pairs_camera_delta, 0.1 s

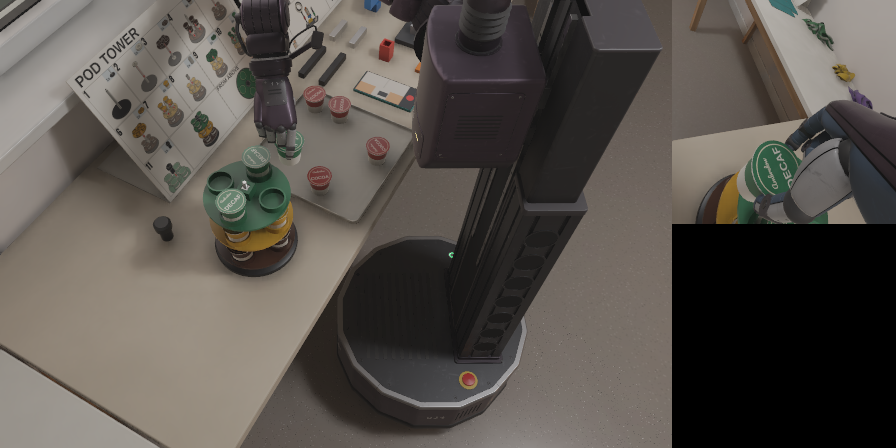R -80 -133 994, 0 56 83, 14 82 -55, 25, tips 12 13 104, 12 63 105, 5 37 53, -8 34 48, -18 34 43. Base. Camera 999, 0 -55 -83

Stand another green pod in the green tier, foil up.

position x=-21 y=+28 z=-30 rotation rx=-0.5 ry=+5.5 rz=+8.6 grip=-15 thumb thumb_x=+1 thumb_y=+10 thumb_z=-1 index index_x=+1 index_y=-11 index_z=-1 middle middle_x=+0 middle_y=+0 middle_z=+0 ring ring_x=+0 ring_y=+0 ring_z=+0 little little_x=+1 little_y=+0 little_z=+0 | base forward=+0 left=+0 turn_left=+0.0
